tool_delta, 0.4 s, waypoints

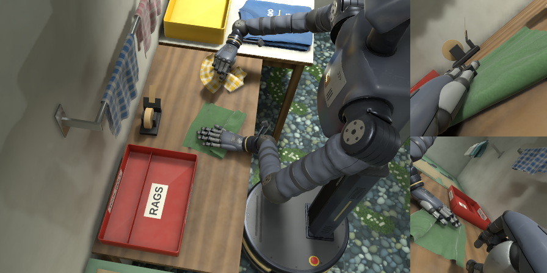R 112 1224 1078, -25 82 -51, -36 -57 -74, 10, tips 15 29 124, 15 65 126, 7 43 75, -10 40 66, -21 39 60. L 101 1363 843, -43 89 15, 85 45 -29, 30, tips 56 -104 74, 27 -144 97, 4 -153 102, -17 -144 98, -40 -123 85. Base. Camera 2099, 3 84 54, 100 -3 0

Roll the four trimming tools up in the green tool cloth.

R500500500501500500499t500500500i500500499m500500500r499500500l500500500 L501491507500499500499t500501501i500500500m500500500r500500500l500500500
